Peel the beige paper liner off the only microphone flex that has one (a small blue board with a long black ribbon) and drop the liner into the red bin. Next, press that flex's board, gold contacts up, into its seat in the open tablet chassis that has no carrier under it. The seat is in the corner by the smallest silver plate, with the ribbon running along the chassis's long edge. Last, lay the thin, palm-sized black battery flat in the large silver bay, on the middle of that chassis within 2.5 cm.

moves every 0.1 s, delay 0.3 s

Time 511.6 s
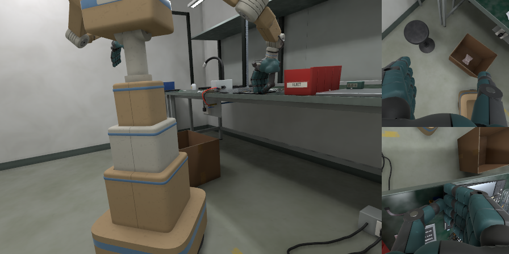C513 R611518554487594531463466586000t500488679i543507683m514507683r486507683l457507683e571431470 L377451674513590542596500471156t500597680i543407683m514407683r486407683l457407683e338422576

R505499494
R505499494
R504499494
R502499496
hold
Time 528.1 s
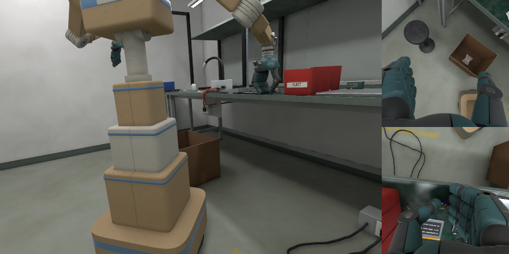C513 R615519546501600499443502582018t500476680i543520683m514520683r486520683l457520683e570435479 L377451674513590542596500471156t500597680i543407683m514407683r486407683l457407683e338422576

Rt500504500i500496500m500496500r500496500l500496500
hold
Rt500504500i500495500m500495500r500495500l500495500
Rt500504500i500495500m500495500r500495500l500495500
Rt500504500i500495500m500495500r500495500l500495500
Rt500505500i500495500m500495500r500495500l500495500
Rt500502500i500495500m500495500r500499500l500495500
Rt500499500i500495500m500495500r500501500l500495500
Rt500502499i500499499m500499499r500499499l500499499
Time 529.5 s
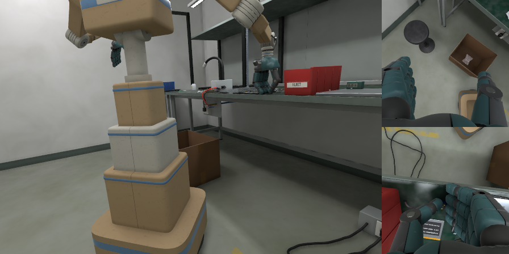C513 R615519546501600498443502582006t500480680i543512683m514512683r486512683l457512683e570435479 L377451674513590542596500471156t500597680i543407683m514407683r486407683l457407683e338422576

hold
hold
hold
hold
hold
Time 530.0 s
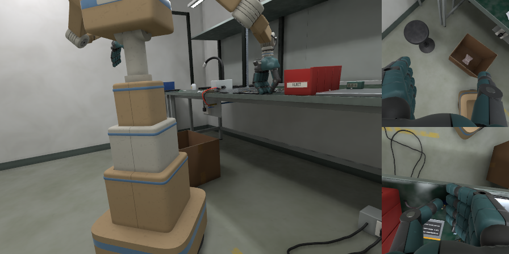C513 R616519546501600498443502582006t500480680i543513683m514513683r486513683l457513683e570435479 L377451674513590542596500471156t500597680i543407683m514407683r486407683l457407683e338422576

R498498499
R498496499
R499494499
R500493500
R499493501500502500500
R498493504500505500500
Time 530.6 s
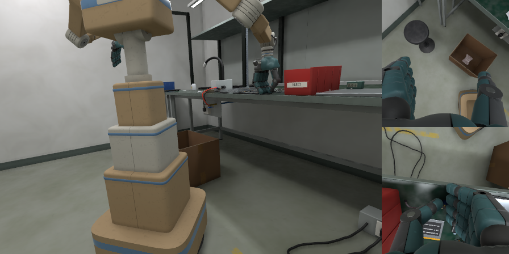C513 R615519546501600498443502582007t500480680i543513683m514513683r486513683l457513683e570435479 L377451674513590542596500471156t500597680i543407683m514407683r486407683l457407683e338422576

R497495509500508500500
R496498514500512500500
R496499517500514500500
R496498517500515499500
R496498514500513499500
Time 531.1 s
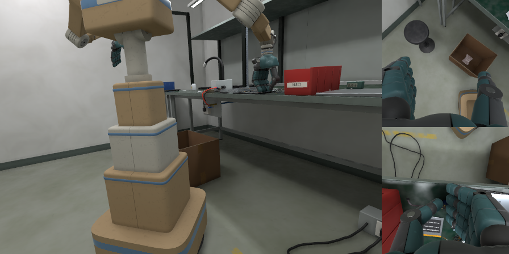C513 R615516548501600499449502586006t500480680i543513683m514513683r486513683l457513683e570434480 L377451674513590542596500471156t500597680i543407683m514407683r486407683l457407683e338422576

R496499510500509500500
R497500505500505500500
R499500502
R500500499
hold
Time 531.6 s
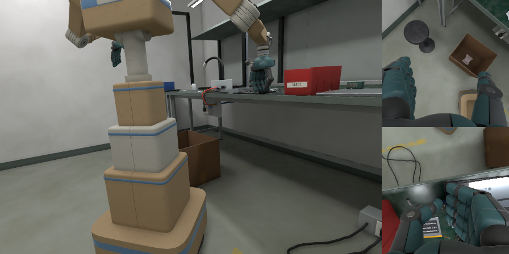C513 R613517557501600498471502596006t500480680i543513683m514513683r486513683l457513683e568436488 L377451674513590542596500471156t500597680i543407683m514407683r486407683l457407683e338422576

hold
R500499498500497500500
R500499497500495500500
R499499497500496500500
hold
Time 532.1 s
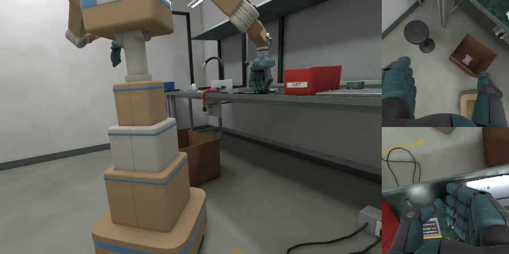C513 R613517557501600498473502596006t500480680i543513683m514513683r486513683l457513683e568437489 L377451674513590542596500471156t500597680i543407683m514407683r486407683l457407683e338422576

hold
hold
Rt500503499i500499500m500499500r500499500l500499500
Rt500500499i500503500m500503500r500503500l500503500
Rt500497500i500506500m500506500r500506500l500506500
Rt500496500i500507500m500507500r500507500l500507500
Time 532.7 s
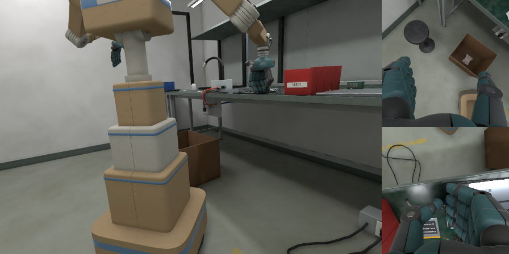C513 R613518557501600498468502595006t500480680i543513683m514513683r486513683l457513683e568437489 L377451674513590542596500471156t500597680i543407683m514407683r486407683l457407683e338422576

hold
Ri500503500
Ri500502500
Ri500502500
hold
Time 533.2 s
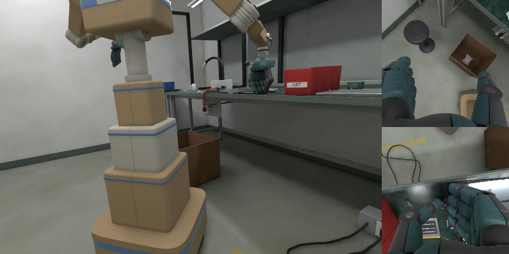C513 R613518557501600498468502595016t500478680i543519683m514519683r486519683l457519683e568437489 L377451674513590542596500471156t500597680i543407683m514407683r486407683l457407683e338422576

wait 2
R500498499
hold
R499497499i500501500
R500495500
R501492500i500501500
R504491501i500500501
R510492503i500500501
R514493504i500500501
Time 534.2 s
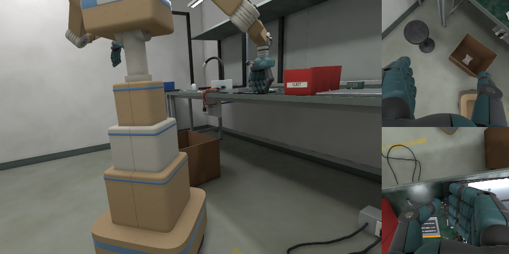C513 R613517557501600498468502595018t500477680i543520683m514520683r486520683l457520683e568436489 L377451674513590542596500471156t500597680i543407683m514407683r486407683l457407683e338422576

R515495505i500501500
R512496504i500500499
Ri500500499
Ri500501500
R499498498i500501500
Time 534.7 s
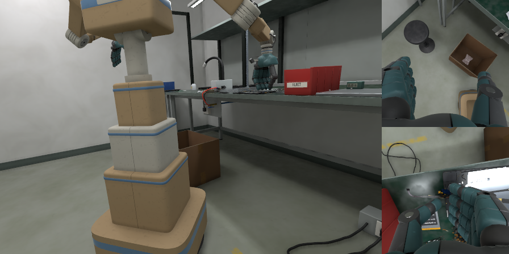C513 R619514559501600498468502595018t500477680i543520684m514520684r486520684l457520684e571433493 L377451674513590542596500471156t500597680i543407683m514407683r486407683l457407683e338422576

Ri500501500
Rt500501501i500498500m500498500r500498500l500498500
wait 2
Rt500502500i500498500m500498500r500498500l500498500
Rt500503500i500498500m500498500r500498500l500498500
Rt500503499i500498499m500498499r500498499l500498499
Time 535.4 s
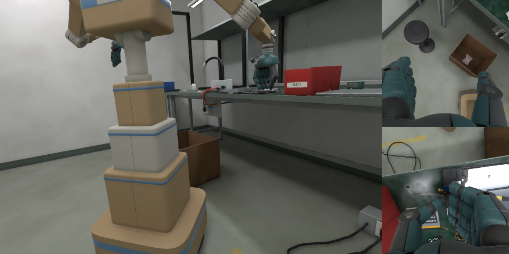C513 R620514560501600498468502595016t500477681i543519683m514519683r486519683l457519683e571433495 L377451674513590542596500471156t500597680i543407683m514407683r486407683l457407683e338422576

Rt500503499i500497499m500497499r500497499l500497499
Rt500503499
hold
Rt500503500i500498500m500498500r500498500l500498500
hold
Rt500502500i500498500m500498500r500498500l500498500
Rt500503499i500498499m500498499r500498499l500498499
R499499499504500501500t500507498i500493498m500493498r500493498l500493498
R499501499510499503500
R500502498513498504500t500505499
R500502498515498505500
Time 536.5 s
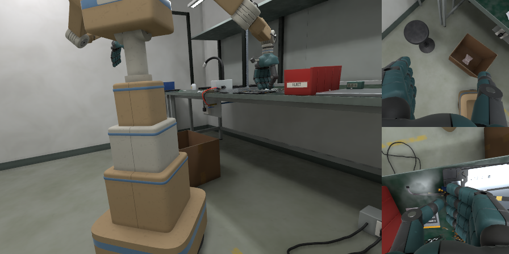C513 R620514560501600498468502595004t500483680i543513682m514513682r486513682l457513682e571433495 L377451674513590542596500471156t500597680i543407683m514407683r486407683l457407683e338422576

R500502499512499504500
R500500499
hold
hold
hold
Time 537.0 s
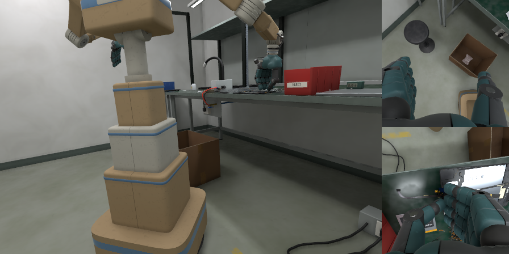C513 R620516560493598519466480592000t500488679i543507681m514507681r486507681l457507681e573431485 L377451674513590542596500471156t500597680i543407683m514407683r486407683l457407683e337422576

R500499496
R501500495
R501501496
R500501498
R499501500
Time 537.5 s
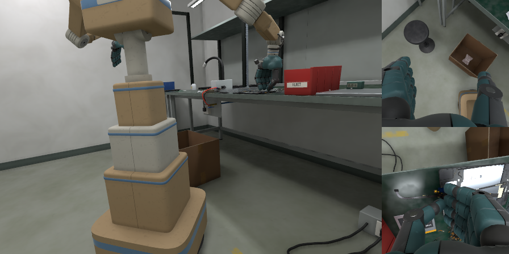C513 R620516560493598520466479592000t500488679i543507681m514507681r486507681l457507681e573431485 L377451674513590542596500471156t500597680i543407683m514407683r486407683l457407683e338422576

R499501500
hold
R499500499
hold
hold
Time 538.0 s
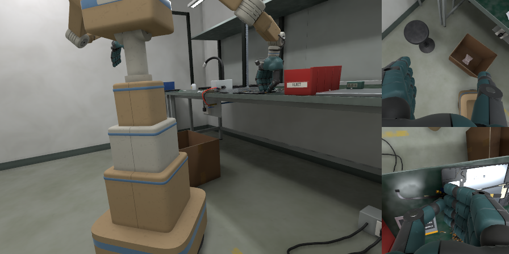C513 R621518559493598520466479592000t500488679i543507681m514507681r486507681l457507681e573431485 L377451674513590542596500471156t500597680i543407683m514407683r486407683l457407683e338422576

hold
hold
R499499499
R499500499
hold
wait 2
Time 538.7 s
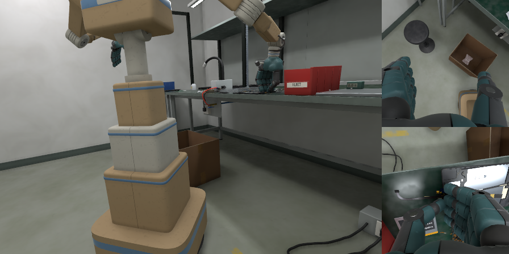C513 R621518559493598520466479592000t500488679i543507681m514507681r486507681l457507681e573431485 L377451674513590542596500471156t500597680i543407683m514407683r486407683l457407683e338422576

R499496499
R498493499
R498493499
R498496498
R498499499
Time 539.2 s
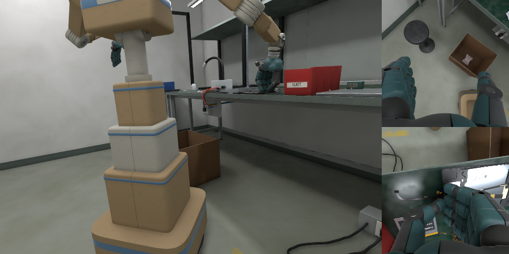C513 R621518559493598520466479592000t500488679i543507681m514507681r486507681l457507681e573431485 L377451674513590542596500471156t500597680i543407683m514407683r486407683l457407683e338422576

R499501499
R499501499
R499501499
R499501499
R499501499
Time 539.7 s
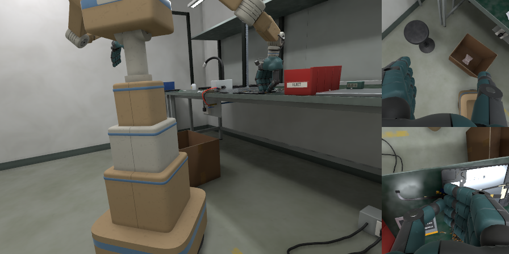C513 R621518559493598520466479592000t500488679i543507681m514507681r486507681l457507681e573431485 L377451674513590542596500471156t500597680i543407683m514407683r486407683l457407683e338422576

hold
Ri500499500m500499500r500499500l500499500
Ri500498500m500498500r500498500l500498500
hold
R499500499i500497499m500497499r500497499l500497499
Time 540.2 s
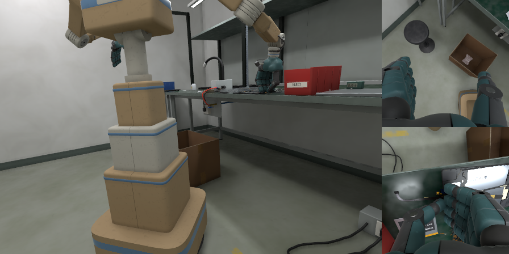C513 R621519559493598520466479592000t500488679i543507681m514507681r486507681l457507681e572432485 L377451674513590542596500471156t500597680i543407683m514407683r486407683l457407683e338422576

hold
Rl500498499
R499497498i500499499m500499499r500499499l500499499
R499493499
R498491501496500498500i500500499m500500499r500500499l500500499
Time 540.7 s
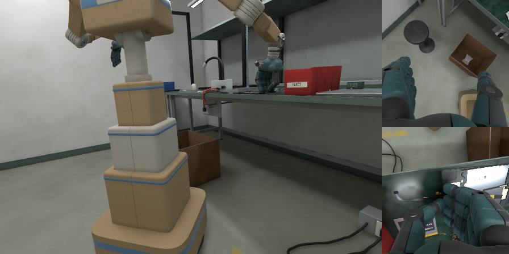C513 R621519559493598520466479592000t500488679i543506681m514506681r486506681l457506681e572432485 L377451674513590542596500471156t500597680i543407683m514407683r486407683l457407683e338422576

R497492503491500497500i500501500m500501500r500501500l500501500
R495494505488500496500
R496496505488500496500
R497497503493500497500
R498498500497500499500i500499500m500499500r500499500
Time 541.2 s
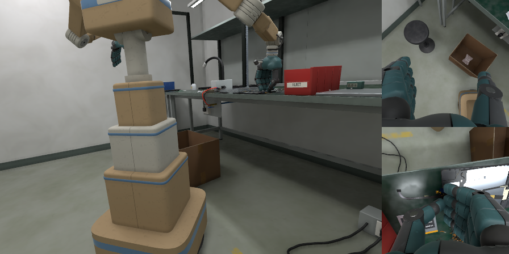C513 R620517559495599513466486593000t500488679i543507680m514507680r486507680l457507680e572432487 L377451674513590542596500471156t500597680i543407683m514407683r486407683l457407683e338422576

Rl500499500
hold
Rt500493501i500492495m500492495r500492495l500492495
hold
Ri500493495m500493495r500493495l500493495
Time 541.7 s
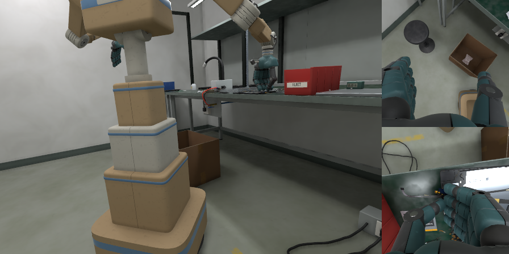C513 R619516561499600502465498594000t500488679i543507681m514507681r486507681l457507681e571433494 L377451674513590542596500471156t500597680i543407683m514407683r486407683l457407683e337422576

Ri500495496m500495496r500495496l500495496
Rt500499500
hold
hold
hold
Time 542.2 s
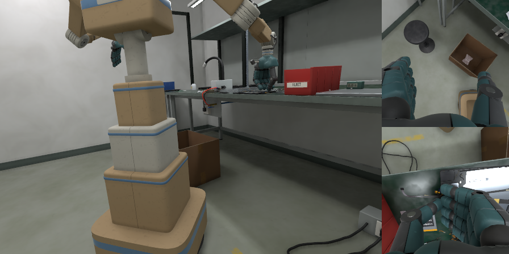C513 R619516561499600502465498594000t500481680i543499675m514499675r486499675l457499675e571433494 L377451674513590542596500471156t500597680i543407683m514407683r486407683l457407683e338422576

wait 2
R499499501496500499500
R498500502492500497500
R497501504491500496500
R498502503491500497500
R498502502494500498500
R498501500
R500501498
